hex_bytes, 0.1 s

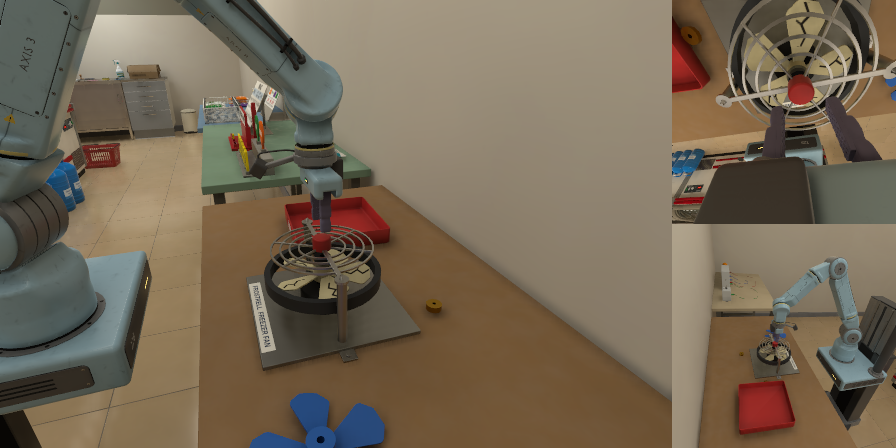R -35 254 603, 1 100 0, 31 0 -95, 42. Base. Camera 429, -1 41 91, 100 2 0

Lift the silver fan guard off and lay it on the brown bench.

7FF8008538008008006A5800800800
